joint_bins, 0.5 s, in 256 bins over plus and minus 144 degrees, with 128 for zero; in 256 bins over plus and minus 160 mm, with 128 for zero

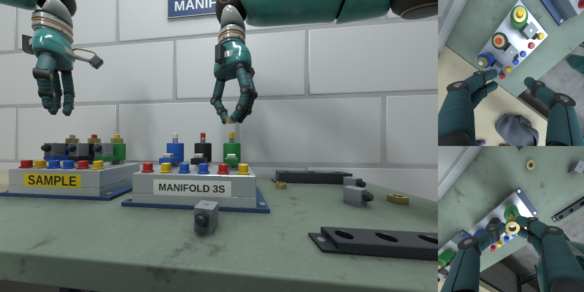R joints 134 38 -70 78 107 -103 -160, 503 16 171, 0 0 -100, -60 -80 0, 16, tips 0 -16 145, 12 15 146, -12 17 147. L joints 128 98 -73 96 -70 109 -110, 463 397 194, 1 0 -100, -77 -63 -1, 45, tips 0 31 145, 12 -31 147, -12 -31 146. Torso joints 370. Base. Head 6 0. Camera 183 10 105, 99 10 0, 10 -99 0

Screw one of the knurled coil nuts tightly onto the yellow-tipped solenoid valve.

127 128 128 129 127 129 128 2 128 128 128 128 128 128 128 128 128 128 128 128 128 128 128 128 92 128 128 128 128 128 128 128 128 128 128 128 128 128 128 128
